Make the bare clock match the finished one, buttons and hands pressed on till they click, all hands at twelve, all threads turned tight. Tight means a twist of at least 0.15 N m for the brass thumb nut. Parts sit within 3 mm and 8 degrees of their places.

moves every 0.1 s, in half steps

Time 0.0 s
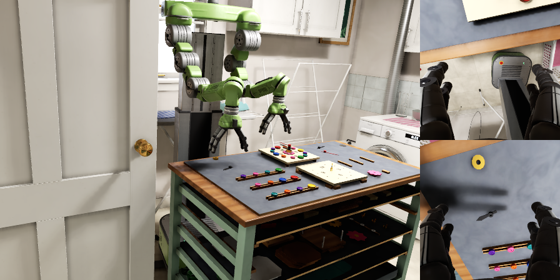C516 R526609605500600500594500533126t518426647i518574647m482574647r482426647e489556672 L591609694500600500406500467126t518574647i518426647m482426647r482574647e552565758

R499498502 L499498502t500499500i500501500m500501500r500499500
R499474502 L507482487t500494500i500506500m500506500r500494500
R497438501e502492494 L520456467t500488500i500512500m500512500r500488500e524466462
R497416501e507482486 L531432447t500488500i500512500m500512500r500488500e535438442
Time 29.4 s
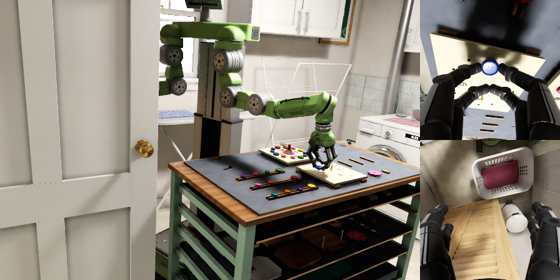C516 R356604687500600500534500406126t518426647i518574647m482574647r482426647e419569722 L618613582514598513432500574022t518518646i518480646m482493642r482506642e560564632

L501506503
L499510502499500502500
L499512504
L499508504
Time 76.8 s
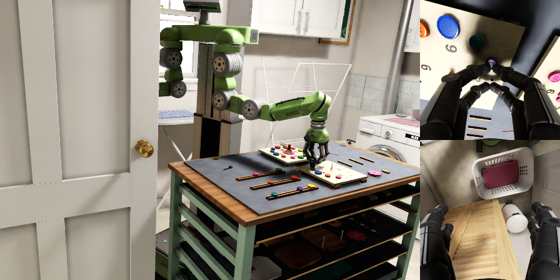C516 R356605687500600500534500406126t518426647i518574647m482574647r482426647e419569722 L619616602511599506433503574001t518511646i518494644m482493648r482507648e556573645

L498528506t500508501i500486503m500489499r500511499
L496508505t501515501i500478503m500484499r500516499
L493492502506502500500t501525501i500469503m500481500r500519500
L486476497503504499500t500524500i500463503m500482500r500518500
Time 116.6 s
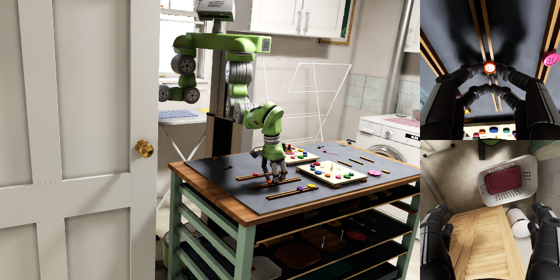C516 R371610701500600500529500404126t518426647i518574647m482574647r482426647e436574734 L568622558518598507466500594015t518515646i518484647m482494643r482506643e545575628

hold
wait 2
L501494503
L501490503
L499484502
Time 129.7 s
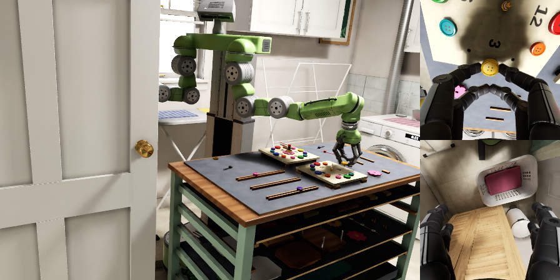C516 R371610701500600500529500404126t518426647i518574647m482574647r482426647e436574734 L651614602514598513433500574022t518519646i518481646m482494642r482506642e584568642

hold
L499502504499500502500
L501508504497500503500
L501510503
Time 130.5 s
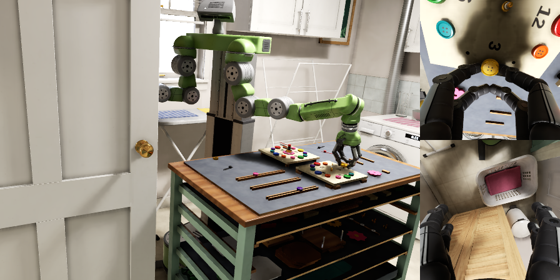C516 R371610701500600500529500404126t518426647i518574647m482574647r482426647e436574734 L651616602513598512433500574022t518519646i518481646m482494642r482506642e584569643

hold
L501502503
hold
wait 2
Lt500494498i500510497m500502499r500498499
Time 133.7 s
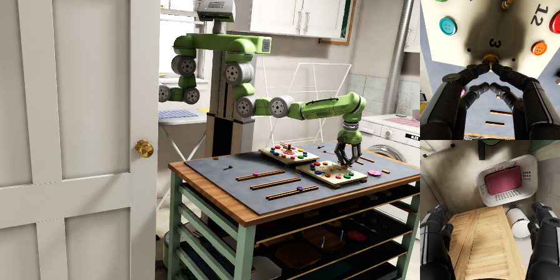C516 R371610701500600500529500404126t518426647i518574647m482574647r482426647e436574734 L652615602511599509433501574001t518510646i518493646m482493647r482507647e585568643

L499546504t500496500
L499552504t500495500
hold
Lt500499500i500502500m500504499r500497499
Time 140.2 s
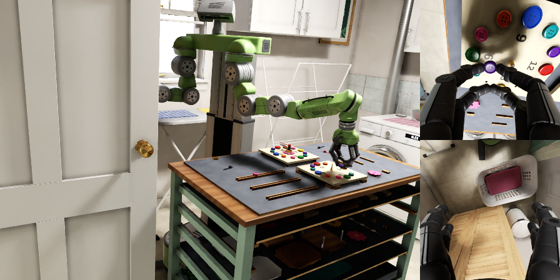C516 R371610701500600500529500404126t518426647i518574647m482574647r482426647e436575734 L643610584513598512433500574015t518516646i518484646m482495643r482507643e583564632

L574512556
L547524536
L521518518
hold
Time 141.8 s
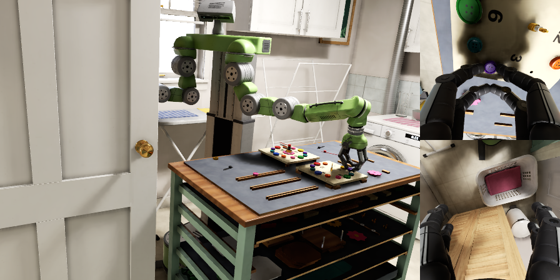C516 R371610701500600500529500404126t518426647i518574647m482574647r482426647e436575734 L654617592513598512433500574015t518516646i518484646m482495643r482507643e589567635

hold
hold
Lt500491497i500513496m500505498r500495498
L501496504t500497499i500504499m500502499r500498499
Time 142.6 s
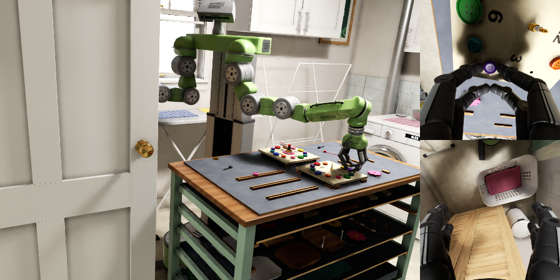C516 R371610701500600500529500404126t518426647i518574647m482574647r482426647e436575734 L654617592513598512433500574019t518518646i518482646m482493643r482508643e589567635

L502482505497500503500t500502500r500502500
L504480508494500504500
L504486508m500493502r500507502
Li500499500m500491503r500508503
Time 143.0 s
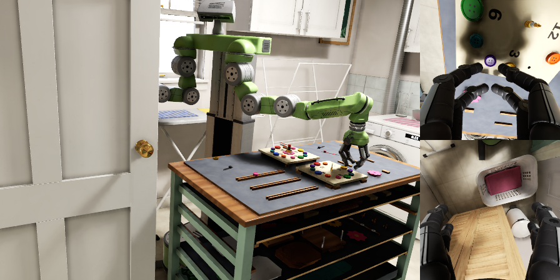C516 R371610701500600500529500404126t518426647i518574647m482574647r482426647e436575734 L655613593511599509433500574023t518520646i518481646m482490643r482511643e590565636

Lm500491503r500508503
Lt500501500m500494502r500506502
Lm500496501
hold
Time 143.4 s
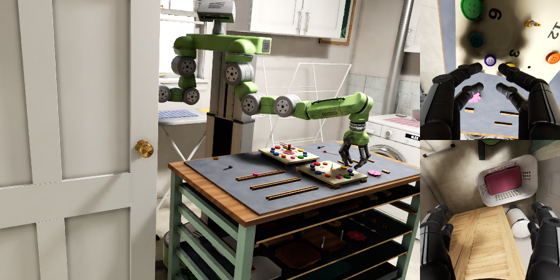C516 R371610701500600500529500404126t518426647i518574647m482574647r482426647e436575734 L655613593511599509433500574024t518520646i518480646m482481646r482520646e590565636

Lt500496500i500505500m500504500r500495500
L499500504499500502500m500504500r500495500
Lm500504500r500495500
L501502503t500496500i500505500m500504500r500495500
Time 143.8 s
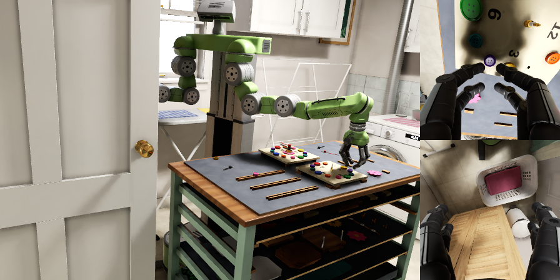C516 R371610701500600500529500404126t518426647i518574647m482574647r482426647e436575734 L655614593510599509433500574016t518516646i518485646m482484646r482515647e590565636

Lt500496500i500505500m500504500r500495500
L499502502i500505500m500504500r500495500
Lt500496500i500505500m500504500r500495500
L499500504t500496500i500505500m500504500r500495500
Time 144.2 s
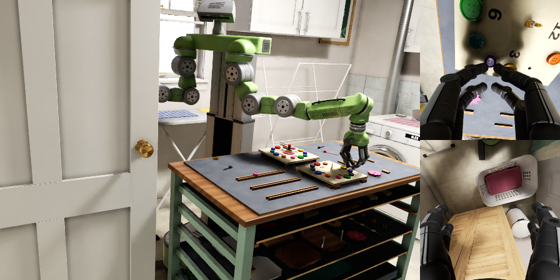C516 R371610701500600500529500404126t518426647i518574647m482574647r482426647e436575734 L655614593510599509433500574006t518512646i518490647m482489646r482510647e590565636

L501510504i500505500m500504500r500495500
L501526503t500496500i500505500m500504500r500495500
L499536502t500496500m500505500
L496544505t501500500m500505500
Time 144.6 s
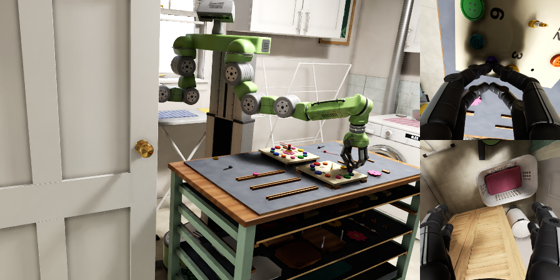C516 R371611702500600500529500404126t518426647i518574647m482574647r482426647e436575734 L655616593511599508433502574000t518511647i518495646m482492647r482506647e590566636

L496550505t500495498i500504499m500506498r500493497
Lt500491496i500511496m500512494r500486493
L497548503t500487494i500517492m500517490r500481489
hold
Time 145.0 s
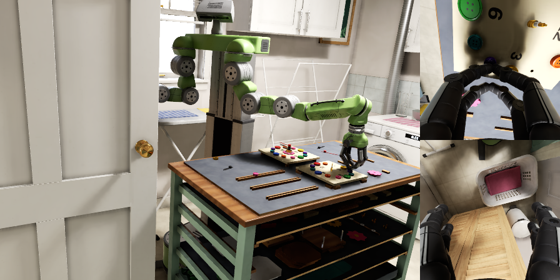C516 R371611702500600500529499404126t518426647i518574647m482574647r482426647e436575734 L655616593511599507433502574000t518508645i518497643m482494646r482504646e590567636

Li500513494
L500528500t501492497i500510496m500513493r500486492
L500498500t501503500i500495501m500499498r500502498
L494462500t501517501i500479503m500483500r500519500
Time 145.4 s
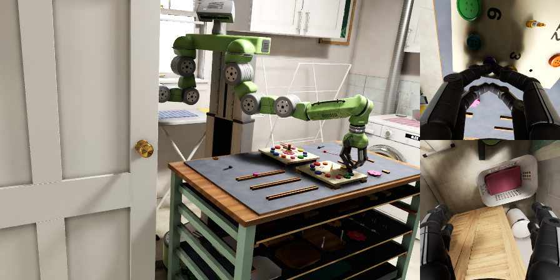C516 R371611701500600500529500404126t518426647i518574647m482574647r482426647e436575734 L654616593509599509433500574000t518510645i518496644m482492645r482506645e590566636

L484426497503504497500t500521501i500474503m500477501r500525501
L453420496501508496500
L412452492501510498500t500508501m500488501
L383488489503512499500i500495500
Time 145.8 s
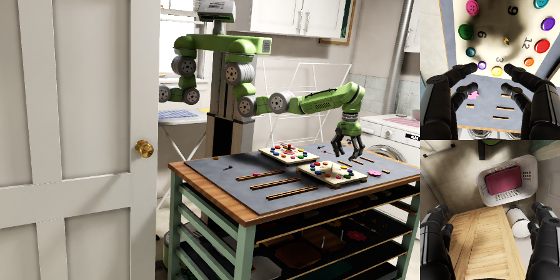C516 R371610702500600500529500404126t518426647i518574647m482574647r482426647e436575734 L642604591512599509437501578041t518529646i518472646m482471647r482529647e583562637

L377508482503512499500e423532513
L379514481502514501500e425528514
L380518479502514501500e428520517
L379516481502514501500
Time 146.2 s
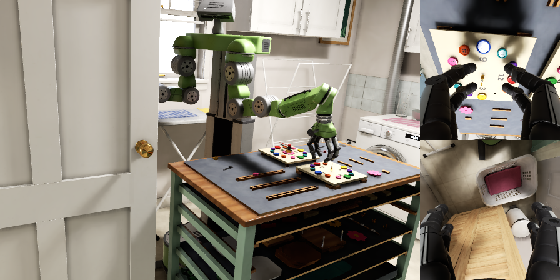C516 R371610701500600500529500404126t518426647i518574647m482574647r482426647e436575734 L617607586515599508445501584043t519529647i518471646m482471647r482529647e567568641

L378516485502516501500
L376514484502516501500e439518517
L375514482502516501500e443522512
L377516482502514501500e448522509
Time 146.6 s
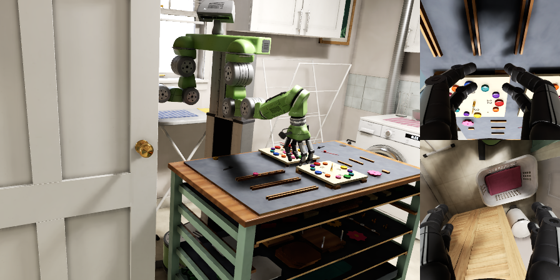C516 R371611701500600500529500404126t518426647i518574647m482574647r482426647e436575734 L592609582517598507455501589043t519529647i518471646m482471647r482529647e554572644

L378514480502514501500e451516508
L378516480502514501500e454516505
L377516482502512501500e457514502
L388518486500510500500e461510501
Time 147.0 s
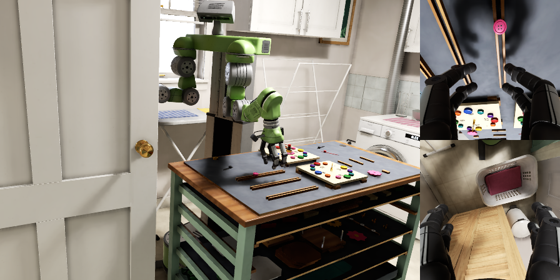C516 R371610701500600500529500404126t518426647i518574647m482574647r482426647e436575734 L567613578518598507463501593043t519529647i518471646m482471647r482529647e544575646

L409518487499506502500e470506500
L441516492499504502500e482504498
L475508498e492502497
Le499500497
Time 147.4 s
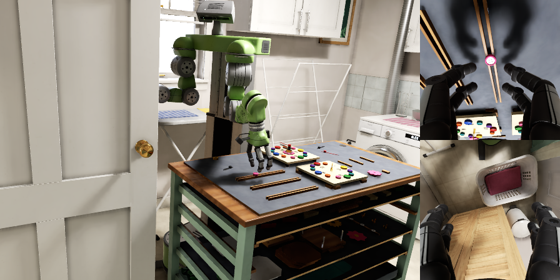C516 R371610701500600500529500404126t518426647i518574647m482574647r482426647e436575734 L556615577519598506466501594043t519529647i518471646m482471647r482529647e539576646

L501500503
hold
L501510503t500494500i500505500m500506500r500494500
L503528503502500501500t500488500i500511500m500511500r500489500
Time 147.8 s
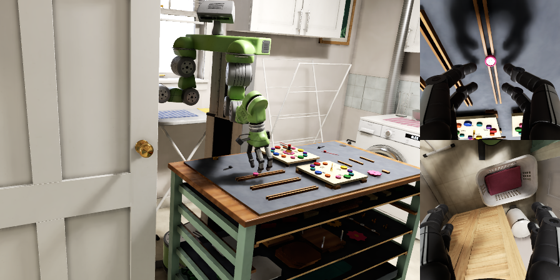C516 R371610701500600500529500404126t518426647i518574647m482574647r482426647e436575734 L556617577518598506466500594038t519527647i518472646m482473647r482527647e539577646

L503534503t500487500i500511500m500512500r500488500
L501526503t500489500i500512500m500512500r500488500
L501514503i500505500m500505500r500495500
Lt500499500i500505500m500505500r500495500
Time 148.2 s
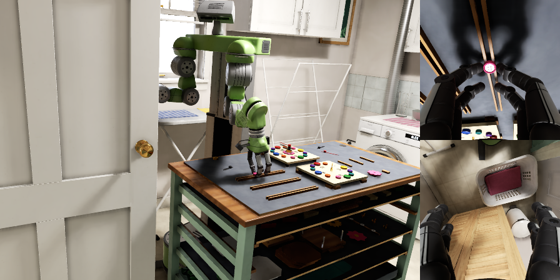C516 R371610701500600500529500404126t518426647i518574647m482574647r482426647e436575734 L557622577518598507466500594018t519516647i518482647m482484647r482516647e539580647

Lt500495498i500506498m500505498r500495498
Lt500490496i500513495m500512495r500488495
Lt500486494i500518492m500516492r500484492
hold
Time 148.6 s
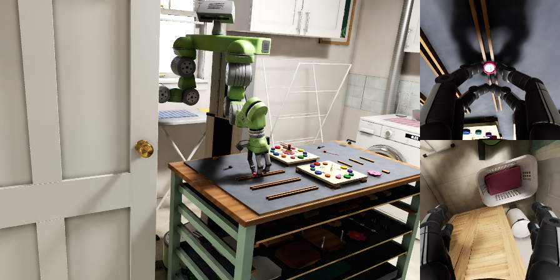C516 R371611701500600500529500404126t518426647i518574647m482574647r482426647e436575734 L557622577518598507466500594015t519514647i518483646m482494643r482506643e540581647

L499500502t500486494i500519492m500509496r500491496
hold
hold
hold
hold
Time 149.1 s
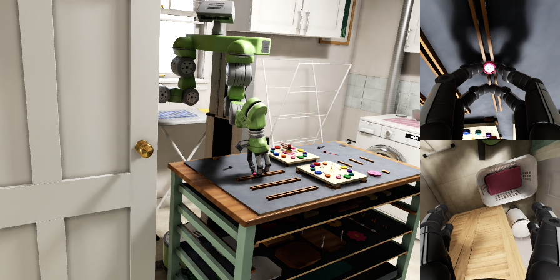C516 R371610701500600500529500404126t518426647i518574647m482574647r482426647e436575734 L556622577518598507466500594015t519514646i518483646m482494643r482506643e539581647

hold
L501498503
L501494503
L501488503
L502482501
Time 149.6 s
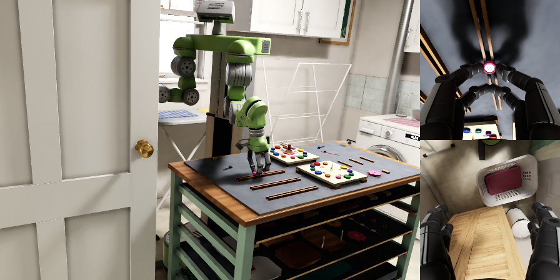C516 R371610701500600500529500404126t518426647i518574647m482574647r482426647e436575734 L557621577518598507466500594015t519514646i518483646m482494643r482506643e539580647

L501476503
L501470503
L494464492499500504500
L487458472497500508500
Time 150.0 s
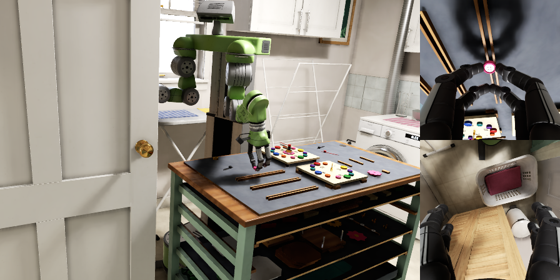C516 R371610701500600500529500404126t518426647i518574647m482574647r482426647e436575734 L556614575516598506466500594015t519514646i518483646m482494643r482506643e540575646

L475452451495500515500
L465450431491500520500
L463454430490500522500
L469464443493500519500
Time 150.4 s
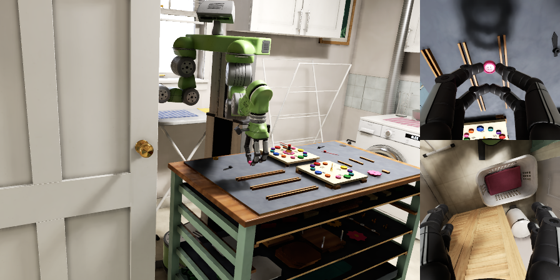C516 R371611701500600500529500404126t518426647i518574647m482574647r482426647e436575734 L548605562503600502466499594015t519514646i518483646m482494643r482506643e540566636

L481474464496500511500
hold
L498496499
L499498504
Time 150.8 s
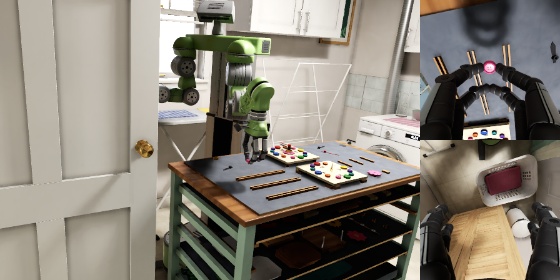C516 R371610701500600500529500404126t518426647i518574647m482574647r482426647e436575734 L547603558500600501466499594015t519514646i518483646m482494643r482506643e541563631

hold
B498501504
B495503514
B491505529
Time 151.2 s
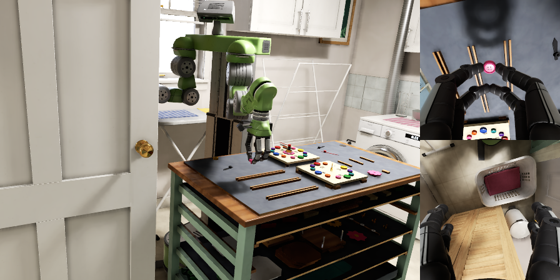C516 R373611698500600500531500405126t518426647i518574647m482574647r482426647e437575733 L551603559500600501463500593015t519514646i518483646m482494643r482506643e543563632

B487507543
B482509556
B479511566
B477512573
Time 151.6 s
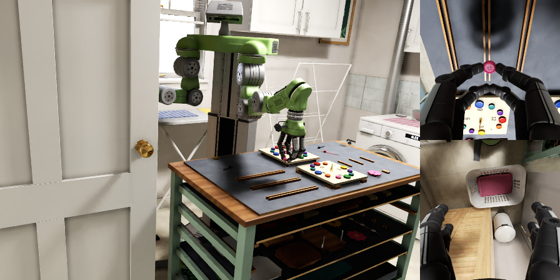C516 R389610678500600500547500412126t518426647i518574647m482574647r482426647e444575724 L588603571500600501448499586015t519514646i518483646m482494643r482506643e565563640

B476512576
L499498502 B475512575
B477511571
L497496503498500499500 B480510564
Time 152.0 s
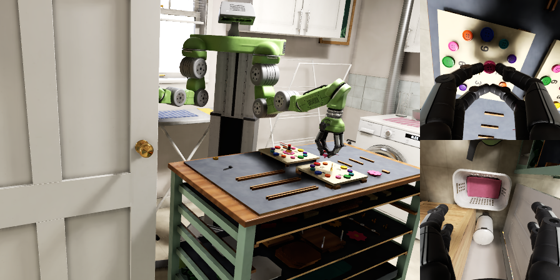C516 R413610656500600500565500424126t518426647i518574647m482574647r482426647e457575713 L631603594499600500431499573015t519514646i518483646m482494643r482506643e593563657

B483509555
B487507542
B492505527
hold
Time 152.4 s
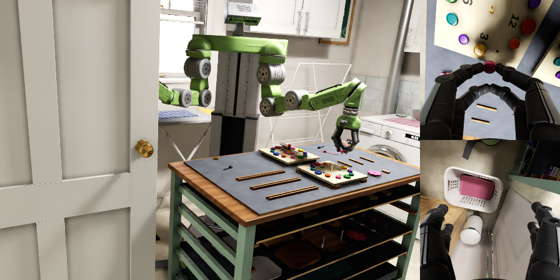C516 R427610648500600500572500431126t518426647i518574647m482574647r482426647e466575708 L650603610499600500424500565015t519514646i518483646m482494643r482506643e608563670

hold
hold
hold
hold
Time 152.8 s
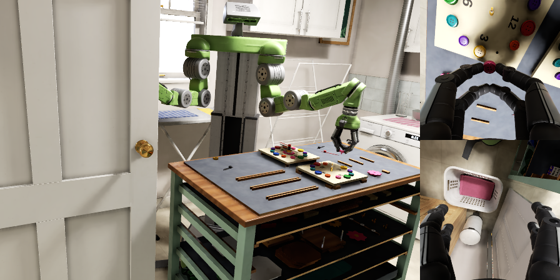C516 R426611647500600500572500431126t518426647i518574647m482574647r482426647e466575708 L648603609500600500424500565015t519514646i518483646m482494643r482506643e608563670

hold
hold
hold
hold
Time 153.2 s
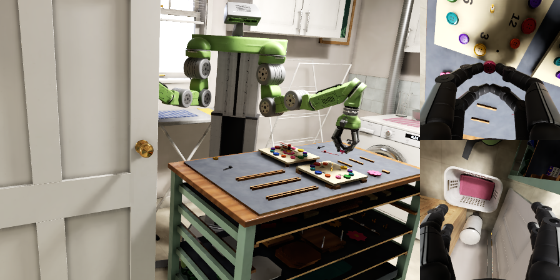C516 R426610648500600500572500431126t518426647i518574647m482574647r482426647e466575708 L649603609500600500424500565015t519514646i518483646m482494643r482506643e608563670

L486518497508534490500
L479538495515568480500e472538488
L475550493517574476500
L479546495512560479500
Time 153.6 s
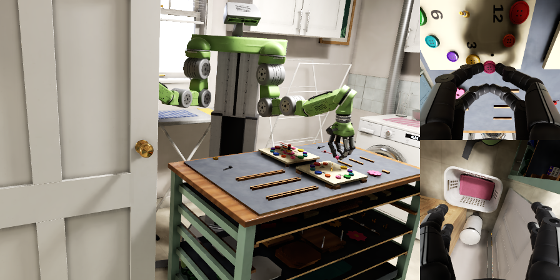C516 R426611647500600500572500431126t518426647i518574647m482574647r482426647e466575708 L646611608514599506456500590015t519514646i518483646m482494643r482506643e603570669

L485528499507536487500e479532505
hold
L499498502
hold
